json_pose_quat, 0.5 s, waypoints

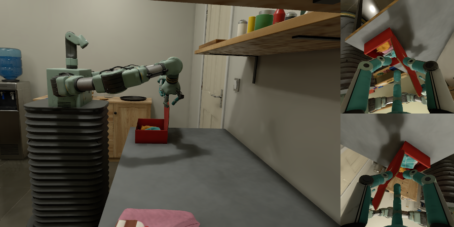R 586 -209 254, 0 57 -82, -100 0 0, 28, tips 0 -20 147, 20 11 147, -20 11 147. L 586 219 253, 0 -57 -82, 100 0 0, 31, tips 0 23 146, 20 -11 146, -21 -12 146. Base. Camera 470 -1425 443, 10 98 -20, 99 -9 4
{"right": {"position": [0.586, -0.209, 0.254], "rotation": [0.213, -0.674, 0.674, 0.213], "gripper": 0.028, "thumb": [0.000, -0.020, 0.147], "index": [0.020, 0.011, 0.147], "middle": [-0.020, 0.011, 0.147]}, "left": {"position": [0.586, 0.219, 0.253], "rotation": [0.213, 0.675, 0.674, -0.212], "gripper": 0.031, "thumb": [0.000, 0.023, 0.146], "index": [0.020, -0.011, 0.146], "middle": [-0.021, -0.012, 0.146]}, "base": [0.000, 0.000, 0.000]}

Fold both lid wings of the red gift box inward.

{"right": {"position": [0.585, -0.188, 0.222], "gripper": 0.016, "thumb": [0.000, -0.016, 0.146], "index": [0.016, 0.009, 0.146], "middle": [-0.015, 0.009, 0.146]}, "left": {"position": [0.586, 0.199, 0.221], "rotation": [0.213, 0.676, 0.674, -0.210], "gripper": 0.021, "thumb": [0.000, 0.019, 0.146], "index": [0.016, -0.009, 0.146], "middle": [-0.016, -0.009, 0.146]}}
